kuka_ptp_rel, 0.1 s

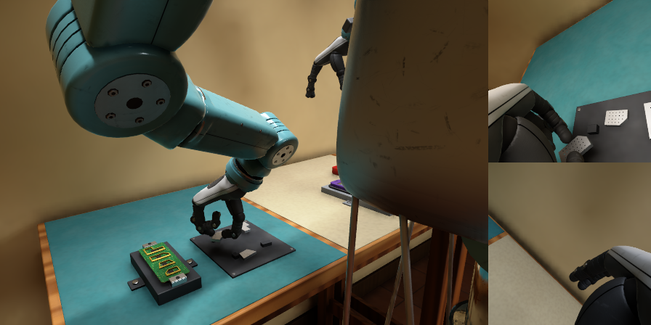R joints 25 27 -9 112 23 -92 18, 491 -285 266, 0 0 -100, 100 0 0, 96, tips 15 -12 123, 21 106 124, 4 106 125. L joints 44 17 -92 82 10 -86 116, 417 106 25, 1 0 -100, -82 -57 -1, 5, tips 18 -32 107, 18 -60 108, 6 -44 66. Torso joints 471. Base. Camera -50 381 318, 78 -57 -26, -60 -80 -3

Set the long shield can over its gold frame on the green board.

L: PTP_REL {A1 1.56, A2 6.51, A3 -1.24, A4 5.42, A5 -0.36, A6 5.35, A7 -5.13}
L: GRIP(0.0)
L: SET_middle({middle_x 0.0, middle_y -1.0, middle_z -1.4})
